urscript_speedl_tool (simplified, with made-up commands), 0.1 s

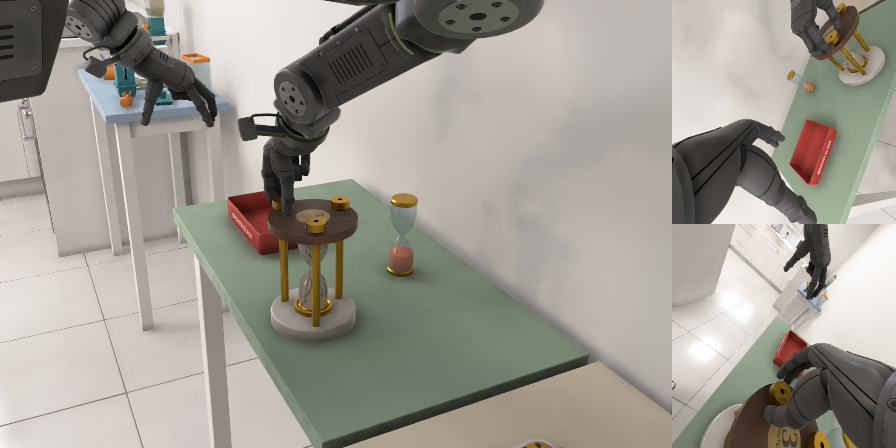R -69 357 836, 0 100 -1, -36 1 93, 35, tips 13 16 104, 20 63 105, 6 63 106, -8 34 54, -18 32 50. L -243 304 1027, -3 95 31, -100 0 -9, 81, tips 13 11 103, 20 -89 104, 5 -89 105, -8 -34 56, -18 -32 50. Base. Camera 533, 0 42 91, 100 -1 0

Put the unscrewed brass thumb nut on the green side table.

right: speedl(in_tool([0.000, 0.000, 0.000, -0.01, 0.00, 1.70]), a=5)
right: rq_move(144)
right: set_thumb([0.000, 0.000, 0.000])
right: set_index([0.000, 0.000, 0.000])
right: set_middle([0.000, 0.000, 0.000])
right: set_ring([0.000, 0.000, 0.000])
right: set_little([0.000, 0.000, 0.000])
left: speedl(in_tool([0.000, 0.000, 0.000, 0.00, 0.00, 0.00]), a=5)
left: rq_move(0)
left: set_thumb([0.000, 0.000, 0.000])
left: set_index([0.000, 0.000, 0.000])
left: set_middle([0.000, 0.000, 0.000])
left: set_ring([0.000, 0.000, 0.000])
left: set_little([0.000, 0.000, 0.000])
set_base([0.000, 0.000, 0.00])
